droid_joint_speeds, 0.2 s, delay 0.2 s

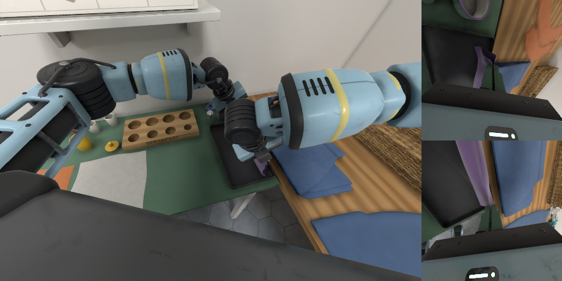R joints 131 12 -111 110 87 -98 69, 443 -101 116, 24 -47 -85, 39 -75 53, 2. L joints 116 19 -96 77 -85 52 -97, 627 -6 116, 25 -47 -85, 39 -75 53, 2. Torso joints 413. Base. Head 12 52. Camera 184 16 492, 60 13 -79, 21 -98 0

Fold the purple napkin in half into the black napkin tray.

[0.04, -0.12, -0.05, -0.03, 0.06, 0.06, 0.08, 0.98, 0.00, 0.10, -0.01, 0.13, -0.04, -0.02, 0.03, 0.98, -0.006, 0.000, 0.000, 0.00, 0.00, 0.00]
